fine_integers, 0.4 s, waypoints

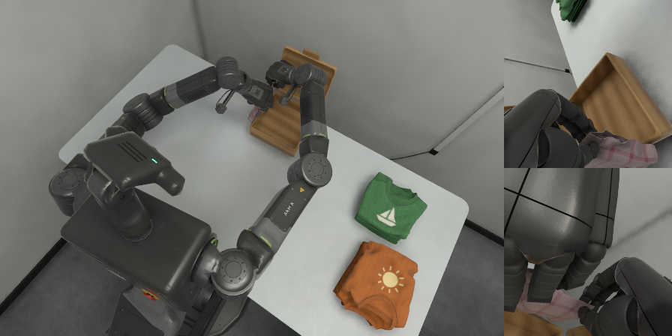R 716 -37 161, 24 16 -96, 22 95 22, 0, tips 16 46 121, 21 59 125, 4 57 124, -12 54 122, -28 55 109. L 611 -26 160, 39 15 -91, -4 99 14, 0, tips 16 -43 123, 21 -58 125, 4 -56 126, -13 -52 122, -28 -53 109. Base. Camera 23 -295 1072, 36 19 -91, 44 -90 -1
71607,-3685,16073,3614,28819,2826,0,1615,4624,12090,2051,5930,12536,422,5734,12442,-1224,5375,12152,-2766,5548,10947,61143,-2604,15960,-196,27332,2074,0,1599,-4289,12291,2105,-5820,12547,428,-5641,12570,-1252,-5237,12204,-2806,-5302,10924,0,0,0

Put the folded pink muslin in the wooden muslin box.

70917,-12525,10636,3646,28764,3297,0,1902,6725,10974,1978,4122,11812,418,5128,12201,-1225,5369,12154,-2769,5609,10947,60436,-11488,10597,-137,27228,2416,0,1623,-5259,11937,2045,-4932,12242,447,-5239,12393,-1205,-5230,12202,-2799,-5298,10925,-1,18,-3
